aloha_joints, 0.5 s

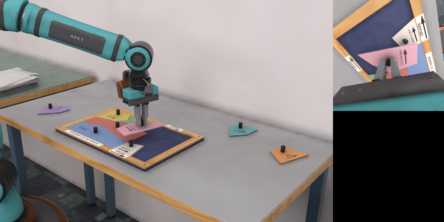R joints 63 -4 112 1 71 -127, 310 -484 77, 1 0 -100, -90 44 0, 13. Camera -720 -1169 586, 81 46 -36, 50 -87 0
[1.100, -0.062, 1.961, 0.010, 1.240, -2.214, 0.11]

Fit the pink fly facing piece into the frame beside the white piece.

[1.230, 0.045, 1.907, 0.005, 1.186, -2.618, 0.00]
